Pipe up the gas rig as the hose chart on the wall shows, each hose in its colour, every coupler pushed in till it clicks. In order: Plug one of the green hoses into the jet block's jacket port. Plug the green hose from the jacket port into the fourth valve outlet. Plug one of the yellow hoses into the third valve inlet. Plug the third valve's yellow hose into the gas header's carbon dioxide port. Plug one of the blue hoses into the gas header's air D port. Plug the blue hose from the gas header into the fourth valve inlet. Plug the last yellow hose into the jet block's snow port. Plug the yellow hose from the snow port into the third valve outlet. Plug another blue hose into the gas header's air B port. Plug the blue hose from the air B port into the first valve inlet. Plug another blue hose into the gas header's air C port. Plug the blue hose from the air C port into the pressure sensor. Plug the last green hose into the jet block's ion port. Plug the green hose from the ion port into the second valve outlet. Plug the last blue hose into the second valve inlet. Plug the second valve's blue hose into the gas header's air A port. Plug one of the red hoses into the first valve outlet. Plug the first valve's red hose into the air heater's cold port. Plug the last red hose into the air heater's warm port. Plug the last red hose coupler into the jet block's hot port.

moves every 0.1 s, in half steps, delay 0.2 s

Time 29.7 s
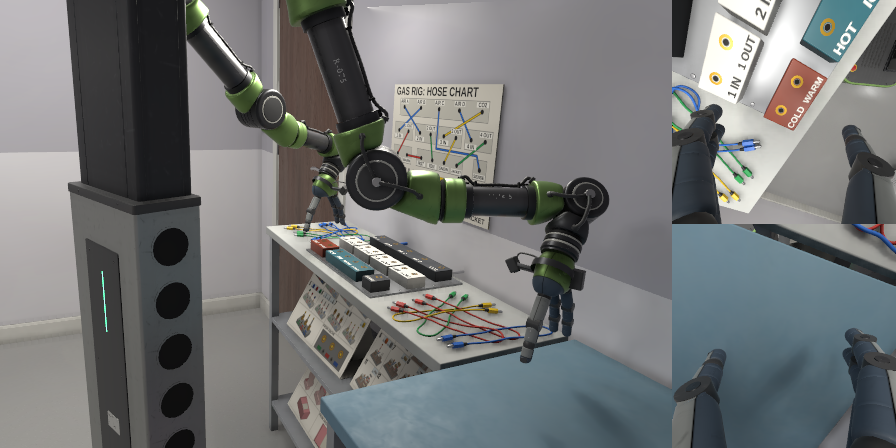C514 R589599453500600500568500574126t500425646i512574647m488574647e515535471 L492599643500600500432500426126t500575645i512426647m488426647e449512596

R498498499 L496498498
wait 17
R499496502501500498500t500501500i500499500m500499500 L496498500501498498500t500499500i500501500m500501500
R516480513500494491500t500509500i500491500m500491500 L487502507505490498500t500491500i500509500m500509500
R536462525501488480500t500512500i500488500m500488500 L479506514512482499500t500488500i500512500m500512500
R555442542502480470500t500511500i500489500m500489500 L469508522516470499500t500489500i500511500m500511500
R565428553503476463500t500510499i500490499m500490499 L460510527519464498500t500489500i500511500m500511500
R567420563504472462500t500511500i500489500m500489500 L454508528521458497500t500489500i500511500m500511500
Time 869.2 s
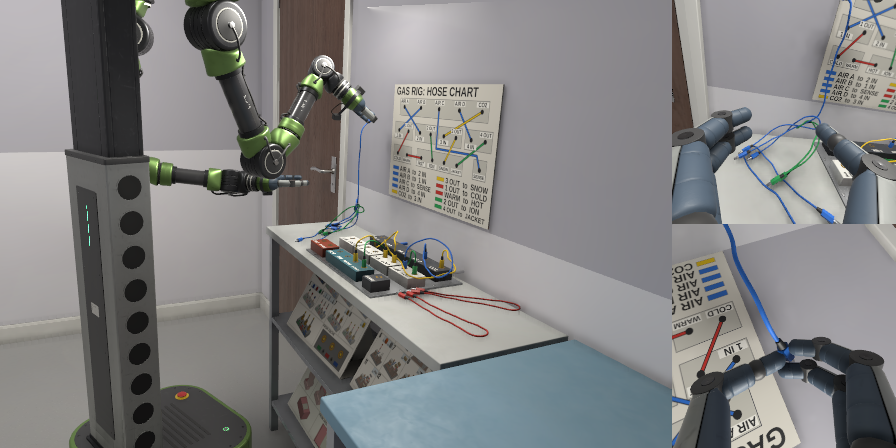C514 R528522685560554559452466581000t500493630i512513632m488501629e446549624 L471575689594500533533491406070t500544644i512457645m488457645e330557670

R514548473497500505500
R513548475
R511546474496502503500
R506540479496502503500
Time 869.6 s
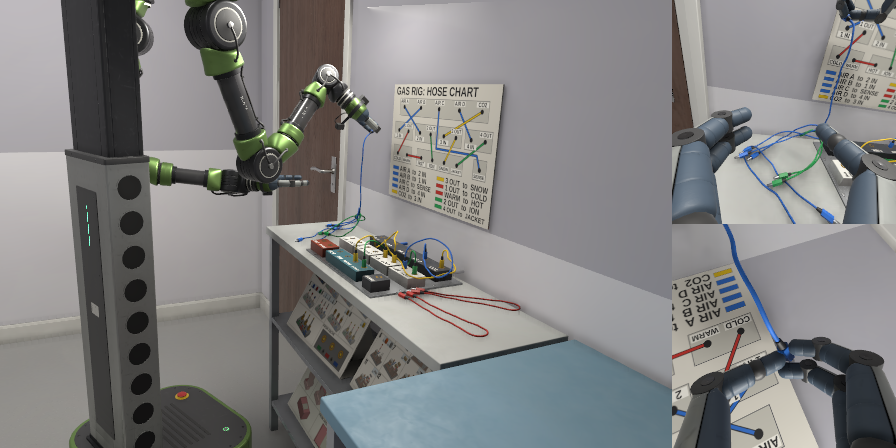C514 R531530681559556558452466581000t500493630i512513632m488501629e444551619 L471575689594500533533491406070t500544644i512457645m488457645e330557670

R506530483
R503518490
hold
hold
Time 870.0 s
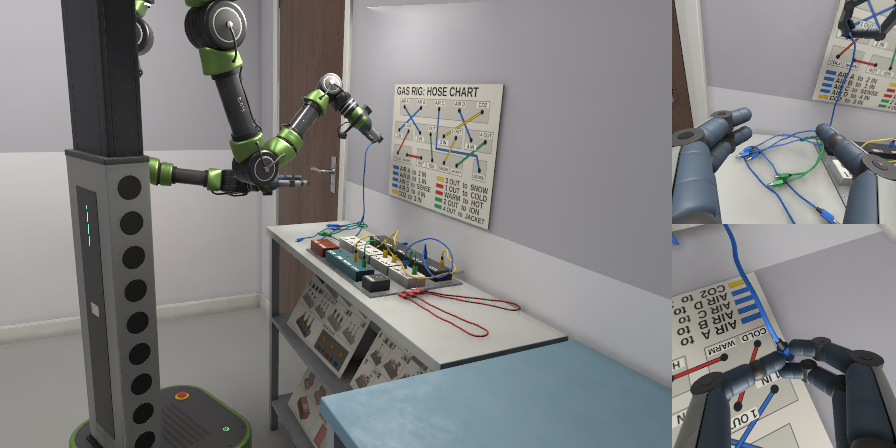C514 R533537677558558557453467582000t500493630i512513632m488501629e442553616 L471575689594500533533491406070t500544644i512457645m488457645e330557670

hold
hold
hold
hold
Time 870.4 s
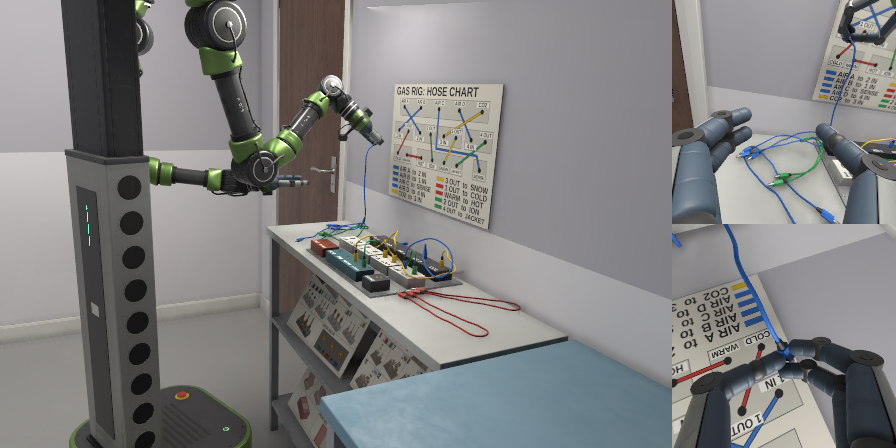C514 R533538677558559556454467582000t500493630i512513632m488501629e442553615 L471575689594500533533491406070t500544644i512457645m488457645e330557670

R496498500
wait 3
L506508496495504506500t500496495i500504494m500504494
L515518492491510513500t500495493i500505493m500505493
L527530487485516521500t500495493i500505493m500504493
L533538483481520528500t500496493i500504493m500504493
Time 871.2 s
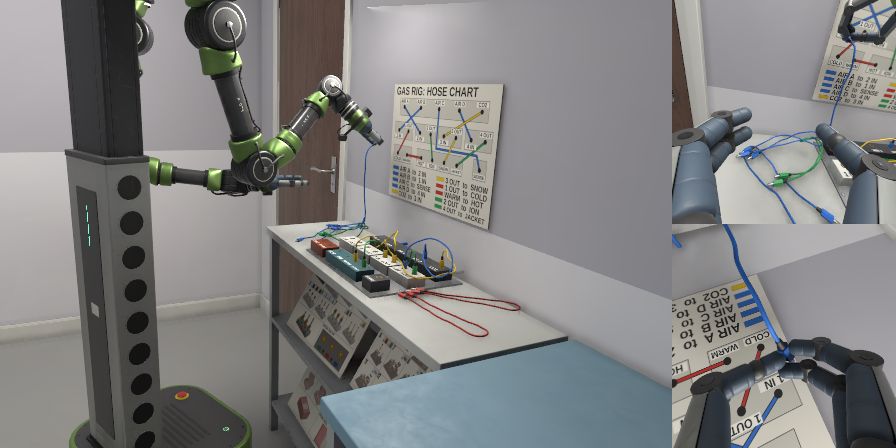C514 R533538677558559556454467582000t500493630i512513632m488501629e442553615 L471575689594501533533491406068t500543643i512458644m488458644e330557670

L537542481481524533500t500495493i500504493m500504493
L540544480480524535500t500495493i500504493m500505493
L541544481482522536500t500495495i500505496m500505496
L543544482482522536500t500495498i500505498m500505498
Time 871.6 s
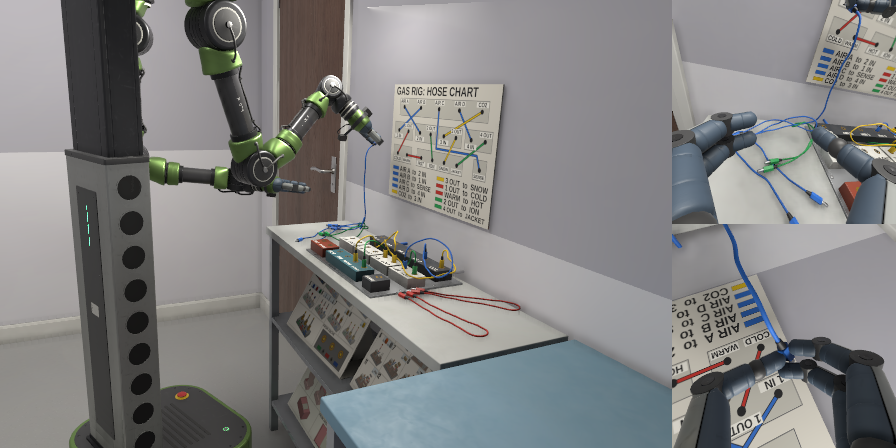C514 R533538677558559556454467582000t500493630i512513632m488501629e442553615 L476581686596516522525486404054t500536634i512465634m488465635e336557671

L543542482485520535500t500496500i500505500m500504500
L545542482486520536500t500495500i500505500m500505500
L546540481487518534500t500495500i500505500m500505500
L548540482490518533500t500494500i500505500m500505500
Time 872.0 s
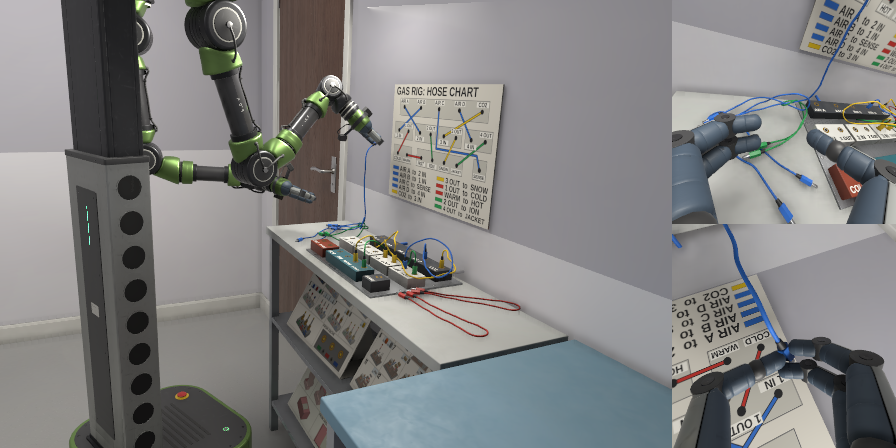C514 R533538677558559556454467582000t500493630i512513632m488501629e442553615 L483589683593537508516480403042t500530630i512471631m488471631e346557673

R498498499500498500500 L548540480491516531500t500495500i500505500m500505500
L548540480491516531500t500495500i500505500m500505500
L548538480493516530500t500495500i500505500m500505500
R496498498500500500500 L550536481493514530500t500495500i500505500m500505500
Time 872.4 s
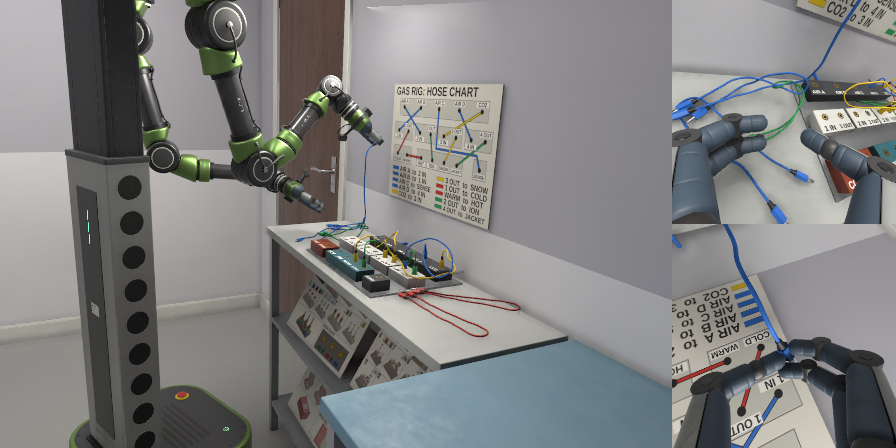C514 R533538677558559557453467582000t500493630i512513632m488501629e442553615 L492597679583555495510476403029t500524630i512477631m488477631e364554678

L552536482494514529500t500495500i500505500m500505500
L551534483495512527500t500495500i500505500m500505500
L541528485497510523500t500495500i500505500m500505500
L531520487498508517500t500495500i500505500m500505500
